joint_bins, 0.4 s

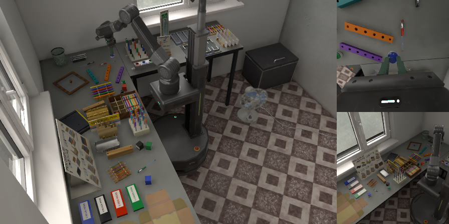R joints 59 50 69 0 61 -55, 310 -541 130, 0 0 -100, -6 -100 0, 20. Torso joints 415. Base. Camera 735 1463 1514, -28 -63 -72, -90 43 -2

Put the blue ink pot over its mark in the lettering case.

100 103 176 128 105 156 31 128 128 128 128
